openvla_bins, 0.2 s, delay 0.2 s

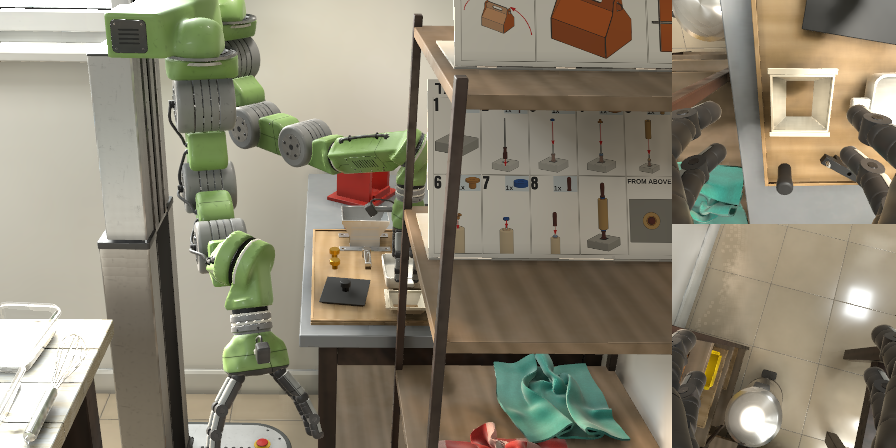R -103 305 1133, 12 99 -10, -96 9 -28, 126, tips 18 -74 147, 18 74 147, -18 74 147, -18 -74 147. L 147 83 1667, -2 92 40, 2 -40 92, 94, tips 18 55 147, 18 -55 147, -18 -55 147, -18 55 147. Base. Camera 869, 2 -92 -40

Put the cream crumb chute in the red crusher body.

128 128 128 128 128 128 255 128 128 128 128 128 128 128 128 128 128 128 128 128 135 134 128 128 128 189 128 128 128 128 128 128 128 128 128 128 128 128 128 128 128
